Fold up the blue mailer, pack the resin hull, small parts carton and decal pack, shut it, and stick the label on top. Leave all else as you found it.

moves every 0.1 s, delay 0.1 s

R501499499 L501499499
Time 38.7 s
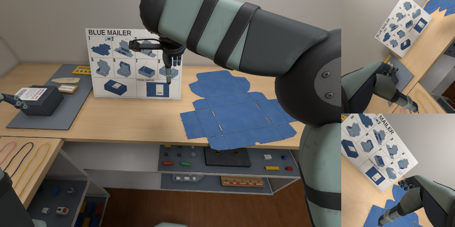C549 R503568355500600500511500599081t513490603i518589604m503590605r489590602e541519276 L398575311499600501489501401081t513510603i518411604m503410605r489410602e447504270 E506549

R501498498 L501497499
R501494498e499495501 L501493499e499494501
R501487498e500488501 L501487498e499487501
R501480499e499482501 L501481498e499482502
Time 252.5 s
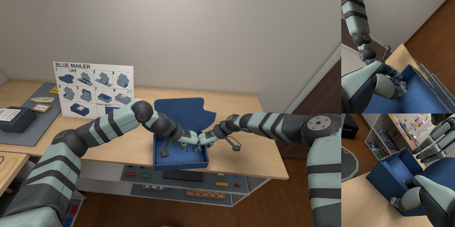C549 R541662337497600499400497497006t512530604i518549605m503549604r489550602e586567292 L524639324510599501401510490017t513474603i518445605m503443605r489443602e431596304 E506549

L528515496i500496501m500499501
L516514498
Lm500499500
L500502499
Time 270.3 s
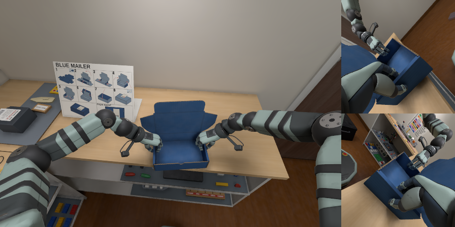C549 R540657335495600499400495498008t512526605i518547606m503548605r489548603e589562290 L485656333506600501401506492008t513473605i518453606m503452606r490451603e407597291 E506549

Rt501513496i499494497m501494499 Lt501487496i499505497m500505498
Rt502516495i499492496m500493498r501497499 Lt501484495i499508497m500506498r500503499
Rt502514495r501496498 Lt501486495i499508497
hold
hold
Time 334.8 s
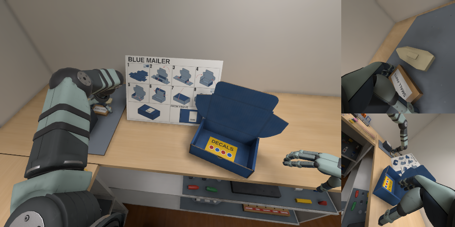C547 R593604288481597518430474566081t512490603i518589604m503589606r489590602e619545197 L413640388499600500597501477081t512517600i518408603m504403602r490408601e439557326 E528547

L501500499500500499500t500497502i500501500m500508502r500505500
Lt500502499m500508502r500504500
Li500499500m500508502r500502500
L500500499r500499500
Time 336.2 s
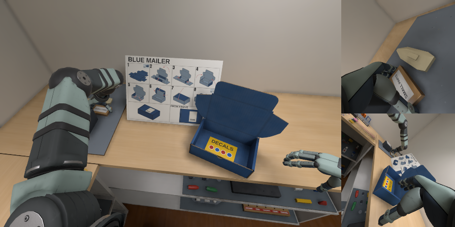C547 R593604288481597518430474566081t512490603i518589604m503589606r489590602e619545197 L413639388499600500597501477081t512517599i518409603m503407604r490414602e439556326 E528547

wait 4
Lm500506501
hold
hold
L500499499m500506501
Lm500506500
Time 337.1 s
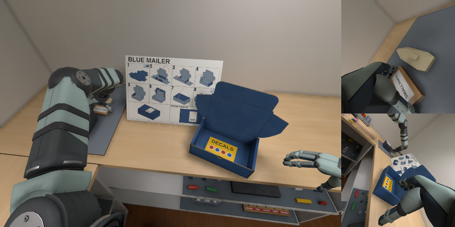C547 R593604288481597518430474566081t512490603i518589604m503589606r489590602e619545197 L413639388499600500597501476081t512517599i518409603m503412605r490414602e439556325 E528547

hold
Lm500505500
Lt501498501i500502501m500501500
Lt500493503i500505502m500502501r500501500
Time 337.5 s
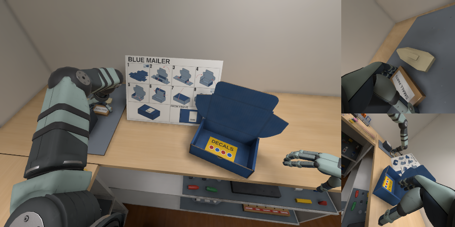C547 R593604288481597518430474566081t512490603i518589604m503589606r489590602e619545197 L413639388500600500597500476081t512518599i518409603m503416605r490414602e439556325 E528547

Lt500488504i500508503m500504501r500502500
L500499498t500487504i500509503m500506501
Lm500508500r500502500
Lr500503501
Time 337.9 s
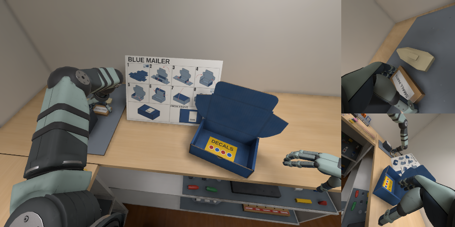C547 R593604288481597518430474566081t512490603i518589604m503589606r489590602e619545197 L413639388500600500597500476081t513513602i518412605m503415605r490415602e439556325 E528547

L499500498t499490502
hold
Lt498490502r500501500
L499499499
L499495499
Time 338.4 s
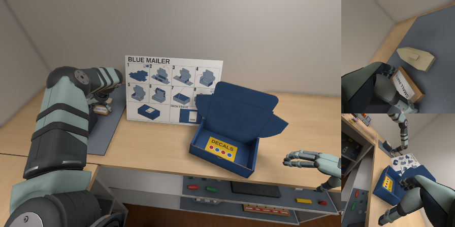C547 R593604288481597518430474566081t512490603i518589604m503589606r489590602e619545197 L413639388500600500597500476081t513513602i518413605m503416605r490415602e439556325 E528547

L499488499
L500476499
L501471499t497491502m501507500r500502500
L501480498
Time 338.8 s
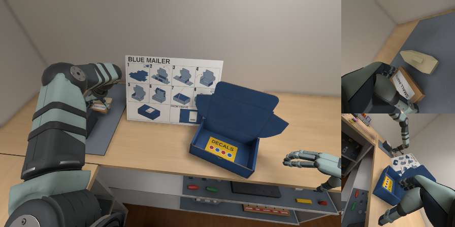C547 R593604288481597518430474566081t512490603i518589604m503589606r489590602e619545196 L413632387500600500597500477081t513513602i518413605m503416605r490415602e438553324 E528547

hold
hold
L499499500t499491502r500503501
hold
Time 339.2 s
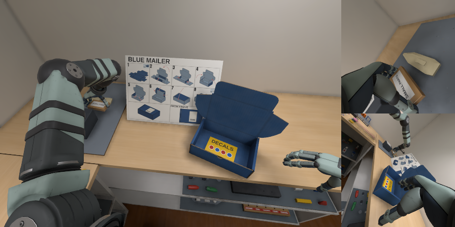C547 R593604288481597518430474566081t512490603i518589604m503589606r489590602e619545197 L413629387500600500597500477081t512514602i518413605m504416605r490415602e438550323 E528547

L500492499
L501474499
L501459498500502500500
L503457494500507500500
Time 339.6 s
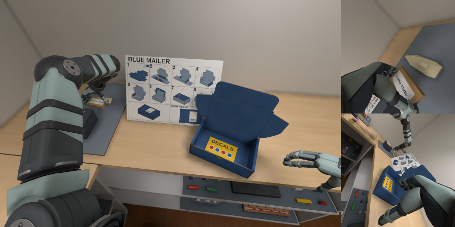C547 R593604288481597518430474566081t512490603i518589604m503589606r489590602e619545196 L413622388500600500597500476081t512513602i518413605m504416605r490416602e438547322 E528547

L504465490500512500500
L506476485500519499500t499492502r500502500
L508483482500525499500
L509487481500527499500
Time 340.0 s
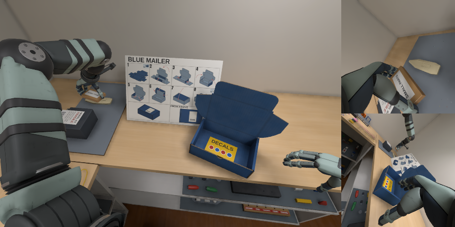C547 R593604288481597518430474566081t512490603i518589604m503589606r489590602e619545196 L415609383500600500590500456081t512514602i518413605m504416605r490416602e431535314 E528547

L512488480500528500500
L517490481500528500500e468496471
L520491483500526499500e474498476
L518494487499519499500e488495483
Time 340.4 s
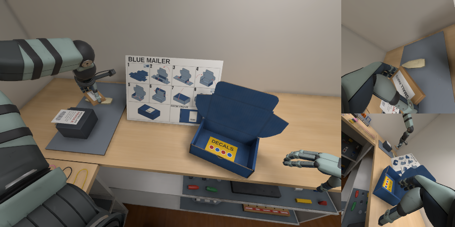C547 R593604288481597518430474566081t512490603i518589604m503589606r489590602e619545197 L421604375500600500564501424081t512514602i518413605m504416605r490416602e416530301 E528547

L517497493500514500500e513477489
L515498493500511500500e544455489
L513495490500510499500e544457487
L514495488500511499500r500503501e524477488
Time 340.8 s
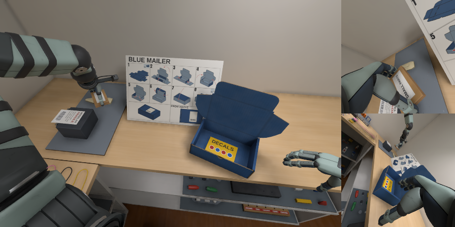C547 R593604288481597518430474566081t512490603i518589604m503589606r489590602e620545197 L428603372499600500547500412081t512514602i518413605m504416605r490416602e421520294 E528547

L524496486500517499500e522482487
L535497483500524499500e530479487
L542496481500527499500e533480487
L544496481500528499500e528485489
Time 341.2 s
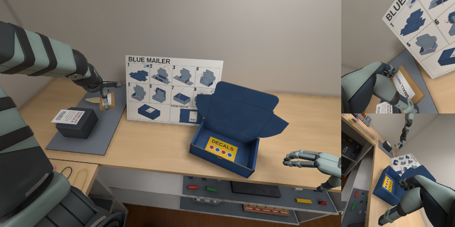C547 R593604288481597518430474566081t512490603i518589604m503589606r489590602e620545197 L440602366500600500521500402081t512514602i518413605m504416605r490416603e433510289 E528547

L545497482500527499500e522490492
L546497483501525499500e519493494
L546498486501521499500e528494497
L548499487500519500500e542495500
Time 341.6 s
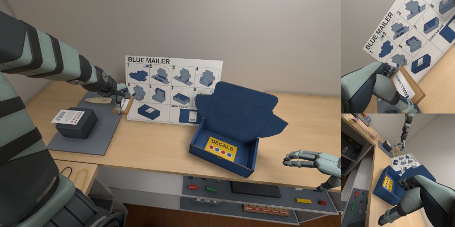C547 R593604288481597518430474566081t512490603i518589604m503589606r489590602e619545197 L459601359500600500483500401081t512514602i518413605m504416605r490416603e443505284 E528547

L551500489500515500500e545497501
L553501490500511499500e537500502
L555502491500509499500e532502501
L554503492500508499500
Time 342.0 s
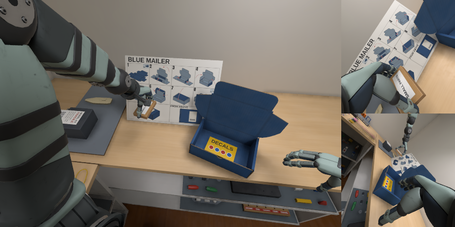C547 R593604288481597518430474566081t512490603i518589604m503589606r489590602e619545197 L481602354500600500463500407081t513514602i518413605m504416605r490416603e459503284 E528547

L554503491500506500500
L553503489500505500500
L554503486500504499500e529505495
L553503484500503499500e528506494
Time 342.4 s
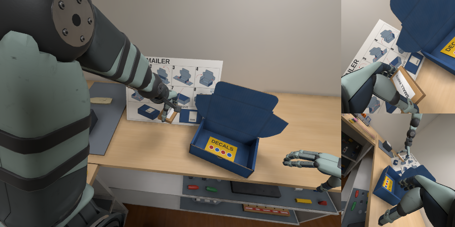C547 R593604288481597518430474566081t512490603i518589604m503589606r489590602e619545197 L504603350500600500455500411081t513514602i518413605m504416605r490416603e473505283 E528547

L552503482e529507491
L551504480e522507496
L551505479e514507503
L550505479e511509510
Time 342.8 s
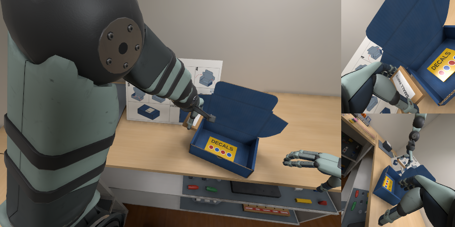C547 R592604288481597518430474566081t512490603i518589604m503589606r489590602e619545197 L527605342500600500453500412081t513514602i518413605m504416605r490416603e484507280 E528547

L547508480e513513515
L543511482501500500500e518516515
L540516484e522521515
L535519486e523523514
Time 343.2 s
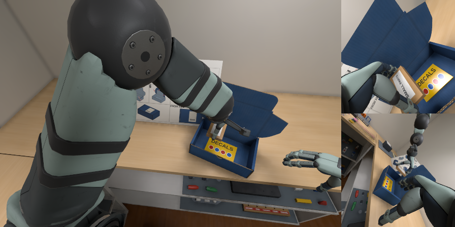C547 R592604288481597518430474566081t512490603i518589604m503589606r489590602e619545197 L547610334500600500453500412081t513514602i518413605m504416605r490416603e490512284 E528547

L521513491e516516509
L506504497
hold
hold
